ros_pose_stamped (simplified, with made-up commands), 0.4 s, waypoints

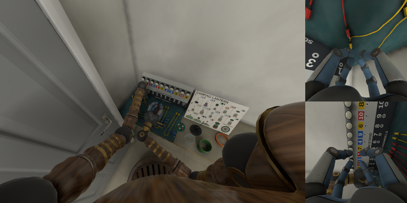R 564 -149 217, 81 -59 0, 42 57 -71, 36, tips 0 -28 179, 28 0 179, 0 28 178, -27 0 179. L 810 -20 72, 37 6 -93, -77 58 -27, 18, tips 0 19 179, 19 0 179, 0 -19 179, -19 0 179. Base. Head -10 54. Camera 107 -14 946, 57 -11 -81, -18 -98 0
right_pose: {position: {x: 0.5642, y: -0.1490, z: 0.2166}, orientation: {x: -0.054, y: 0.705, z: -0.461, w: 0.537}}
right_gripper: {position: 0.0360}
right_thumb: {thumb_x: 0.0000, thumb_y: -0.0277, thumb_z: 0.1788}
right_index: {index_x: 0.0283, index_y: -0.0002, index_z: 0.1792}
right_middle: {middle_x: -0.0005, middle_y: 0.0278, middle_z: 0.1785}
right_ring: {ring_x: -0.0274, ring_y: -0.0001, ring_z: 0.1791}
left_pose: {position: {x: 0.8102, y: -0.0201, z: 0.0719}, orientation: {x: -0.453, y: 0.871, z: -0.058, w: 0.182}}
left_gripper: {position: 0.0183}
left_thumb: {thumb_x: 0.0000, thumb_y: 0.0193, thumb_z: 0.1787}
left_index: {index_x: 0.0190, index_y: 0.0002, index_z: 0.1787}
left_middle: {middle_x: 0.0001, middle_y: -0.0187, middle_z: 0.1786}
left_ring: {ring_x: -0.0191, ring_y: 0.0000, ring_z: 0.1785}
base: {forward: 0.0000, left: 0.0000, turn_left: 0.000}
head: {pan: -0.183, tilt: 0.948}

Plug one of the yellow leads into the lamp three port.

right_pose: {position: {x: 0.5642, y: -0.1488, z: 0.2166}, orientation: {x: -0.054, y: 0.705, z: -0.461, w: 0.537}}
right_gripper: {position: 0.0359}
right_index: {index_x: 0.0288, index_y: -0.0006, index_z: 0.1792}
right_middle: {middle_x: -0.0008, middle_y: 0.0281, middle_z: 0.1785}
right_ring: {ring_x: -0.0272, ring_y: -0.0002, ring_z: 0.1788}
left_pose: {position: {x: 0.8174, y: -0.0269, z: 0.0440}, orientation: {x: -0.457, y: 0.868, z: -0.059, w: 0.185}}
left_gripper: {position: 0.0188}
left_thumb: {thumb_x: 0.0000, thumb_y: 0.0195, thumb_z: 0.1788}
left_index: {index_x: 0.0189, index_y: 0.0003, index_z: 0.1788}
left_middle: {middle_x: 0.0001, middle_y: -0.0190, middle_z: 0.1788}
left_ring: {ring_x: -0.0195, ring_y: 0.0000, ring_z: 0.1787}
head: {pan: -0.182, tilt: 0.947}
